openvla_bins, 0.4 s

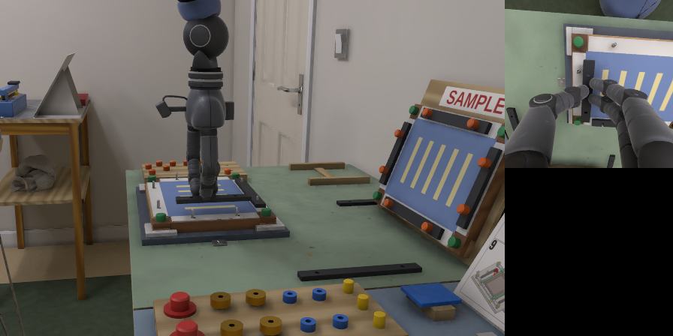R -85 34 961, -3 97 23, -24 -23 94, 0, tips 0 -11 175, 15 10 177, -15 10 177. Base. Camera 339, 3 -97 -23

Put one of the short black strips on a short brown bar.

131 133 114 129 126 128 0 128 128 128 128 128 128 128 128 128 128 128 128
